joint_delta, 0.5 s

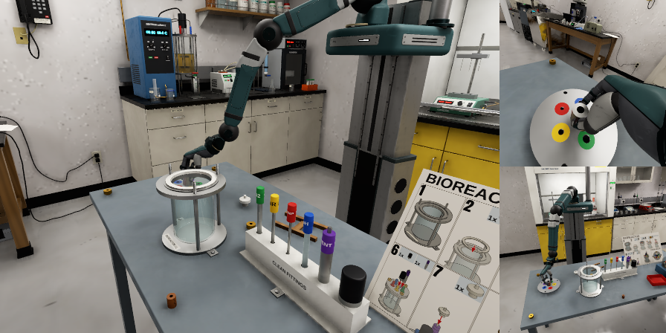R joints 24 105 58 -30 44, 634 -222 44, 43 26 -86, 53 -85 0, 13, tips 12 26 124, 15 65 125, 6 45 63. Torso joints 968. Base. Camera 866 817 478, -40 -85 -35, -90 43 1

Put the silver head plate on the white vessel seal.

R502546490376640487t506522493i503480492m500500500
